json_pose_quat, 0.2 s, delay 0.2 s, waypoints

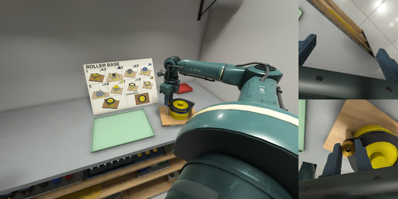R 365 -526 112, 0 0 -100, 0 -100 0, 24. L 443 98 324, 0 0 -100, 0 100 0, 110. Base. Head -48 35. Camera 89 -65 495, 55 -61 -57, -74 -67 0
{"right": {"position": [0.365, -0.526, 0.112], "rotation": [0.000, -1.000, 0.001, 0.000], "gripper": 0.024}, "left": {"position": [0.443, 0.098, 0.324], "rotation": [0.000, 0.000, -1.000, 0.000], "gripper": 0.110}, "base": [0.000, 0.000, 0.000], "head": [-0.835, 0.609]}

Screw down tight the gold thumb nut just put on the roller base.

{"right": {"position": [0.364, -0.525, 0.112], "rotation": [0.000, -0.898, 0.439, 0.000], "gripper": 0.000}, "head": [-0.832, 0.610]}
